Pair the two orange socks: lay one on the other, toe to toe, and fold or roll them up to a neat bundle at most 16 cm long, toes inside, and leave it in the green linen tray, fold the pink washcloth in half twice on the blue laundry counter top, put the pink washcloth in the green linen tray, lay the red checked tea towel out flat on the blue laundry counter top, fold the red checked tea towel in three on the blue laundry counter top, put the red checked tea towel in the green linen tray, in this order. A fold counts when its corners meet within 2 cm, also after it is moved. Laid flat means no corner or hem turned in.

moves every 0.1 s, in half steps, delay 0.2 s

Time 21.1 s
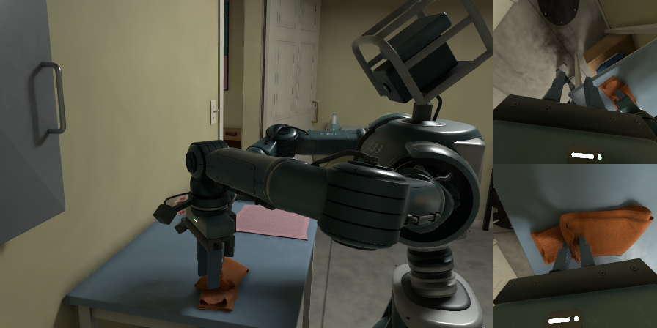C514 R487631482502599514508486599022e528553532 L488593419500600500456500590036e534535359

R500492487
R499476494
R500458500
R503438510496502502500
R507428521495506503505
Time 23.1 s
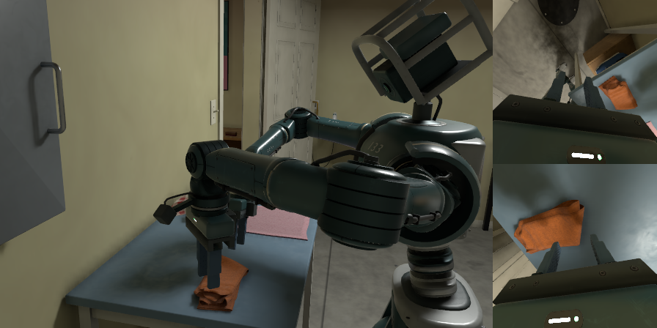C514 R498621512493598480534521592057e546547581 L488593419500600500456500590036e534535359

R496520497
R494540497
R492548497
R492548497
R494548497
R492542497500500500488
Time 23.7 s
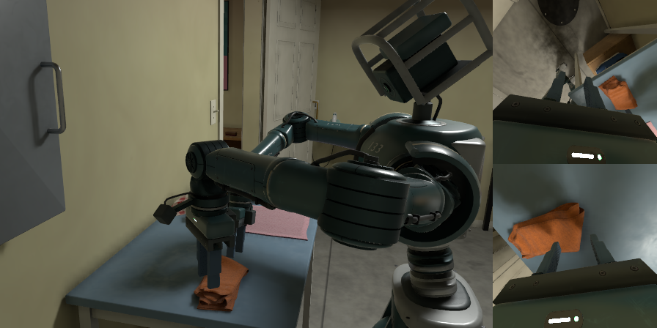C514 R497628512493598481534521592057e544551579 L488593419500600500456500590036e534535359

R493526495
R495510491500500500480
R495510487498500501500
R494510485498500501490
R494510485498500501490
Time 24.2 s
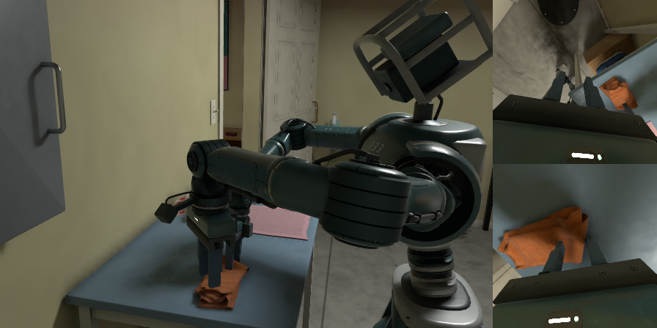C514 R496635512493598481534520592036e542555577 L489593419500600500456499590036e534535359

R495510487498500501490
R496510488498500501490
R498512492499498498491
R497514490499498498492
R500516491502500499495
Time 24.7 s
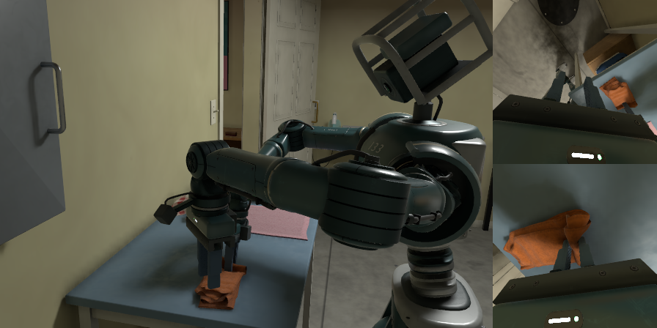C514 R494636508492598481534521592016e541556575 L488593419500600500456499590036e534535359

R502516495502502499495
R502514499501500497500e497500495
R502502495503498496500e492490489
R501486488505498497500e488484486
R499466480506496499500
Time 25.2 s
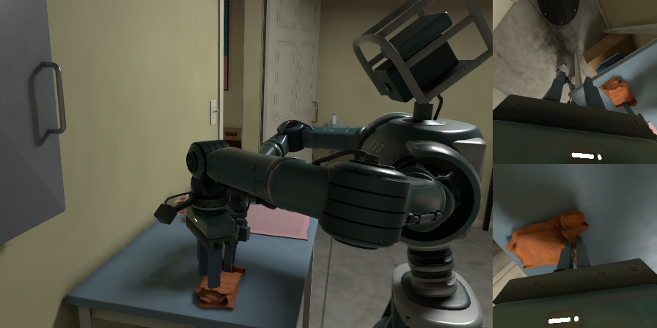C514 R494636506492598480534521592007e540556573 L488593419500600500456500590036e534534359

R496452479504494500500
R496458484504496500500
R496466488504498500500
R498482492
hold
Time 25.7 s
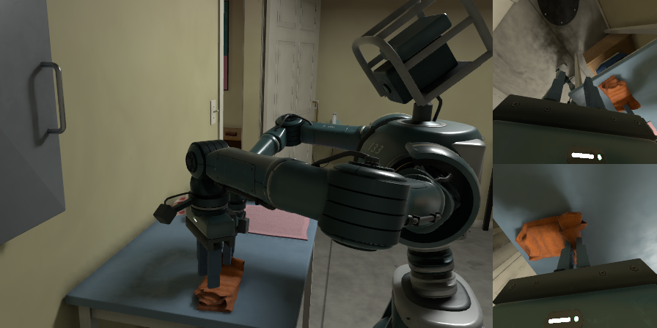C514 R493627502494599484531517594007e538550569 L488593419500600500456499590036e534535359

R500500500
hold
hold
R496486484506496499500
R493470465511490499500
R488460443516486496500
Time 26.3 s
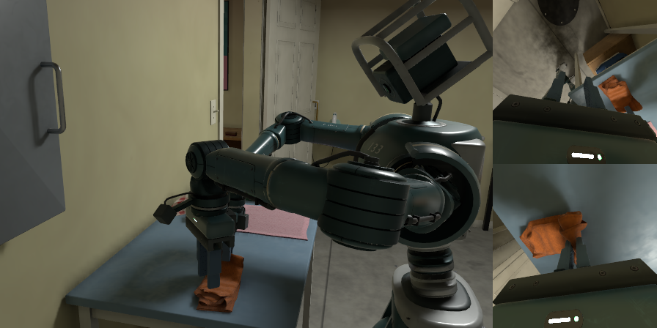C514 R493625501494599485530516594007e537549568 L488593419500600500456500590036e534535359

R485460429521484496500
R482482417523480497500
R482514417524480494500
R484538431520482494500
R489550449514486497500
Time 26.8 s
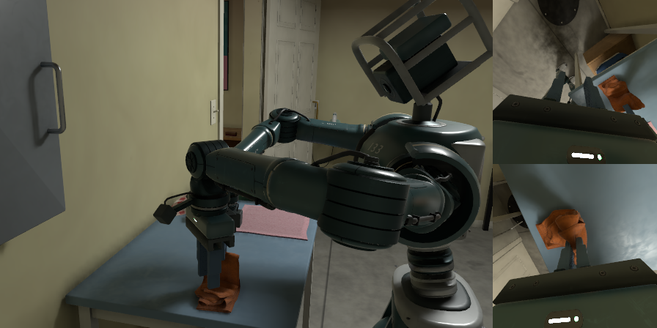C514 R489616485498600500517500599007e530544546 L488593419500600500456500590036e534535359

R493548465511492499500
R494540476506494499504
R497518481
R498500483500498500511
R499492485
